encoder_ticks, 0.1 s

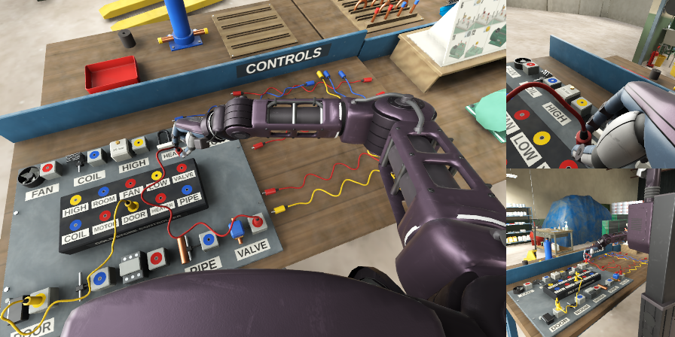R joints 69 19 -94 102 53 -32 59, 413 174 139, -28 46 -85, 71 69 14, 4, tips 13 27 105, 14 51 105, 5 38 53, -9 36 47, -18 35 42. Torso joints 725. Base. Head 0 62. Camera 115 -1 607, 47 0 -88, 0 -100 0
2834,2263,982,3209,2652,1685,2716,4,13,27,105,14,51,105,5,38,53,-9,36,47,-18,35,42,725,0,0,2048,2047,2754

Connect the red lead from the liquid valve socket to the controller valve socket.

2812,2215,961,3117,2745,1708,2713,0,15,39,101,15,40,101,5,38,53,-9,35,47,-18,35,42,724,0,0,2048,2049,2753
